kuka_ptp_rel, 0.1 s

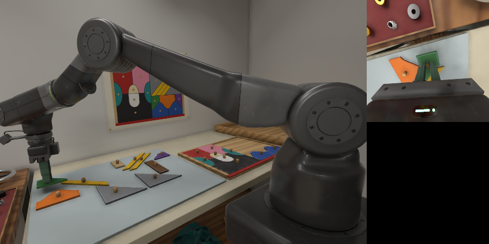R joints -43 76 29 0 75 -40, 649 457 852, 0 0 -100, 99 -12 0, 12. Torso joints 487. Base. Camera -90 387 1128, 83 -53 -18, -55 -84 -4

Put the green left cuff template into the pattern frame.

PTP_REL {A1 0.67, A2 -2.35, A3 4.22, A4 -0.01, A5 -1.84, A6 1.12}
GRIP(0.0)
